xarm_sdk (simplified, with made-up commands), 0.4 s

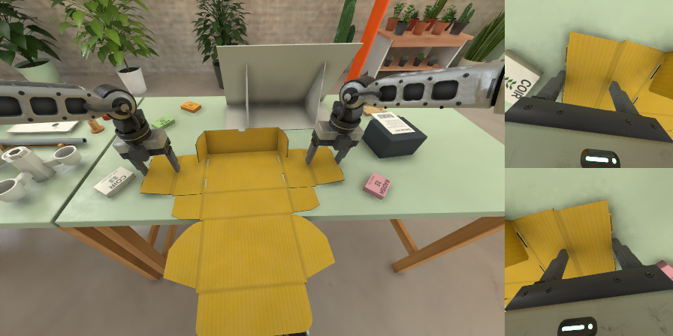R 516 -213 22, -1 10 -100, 8 -99 -10, 81. L 476 262 22, 1 -9 -100, 8 -99 9, 81. Base. Head 0 48. Camera 119 0 425, 67 0 -74, 0 -100 0
right.set_servo_cartesian([516.0, -212.6, 21.8, -174.5, 0.0, 4.6])
right.set_gripper_position(624)
left.set_servo_cartesian([476.2, 262.3, 22.2, 174.7, 0.2, 4.9])
left.set_gripper_position(625)
base.move(0.0, 0.0, 0.0)
head.move(0.1, 48.0)

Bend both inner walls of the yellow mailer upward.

right.set_servo_cartesian([514.8, -196.2, 58.7, -167.1, 0.2, 5.0])
right.set_gripper_position(422)
left.set_servo_cartesian([477.8, 246.0, 57.9, 167.0, -0.2, 4.6])
left.set_gripper_position(422)
base.move(-0.1, 0.0, 0.0)
head.move(0.0, 47.9)
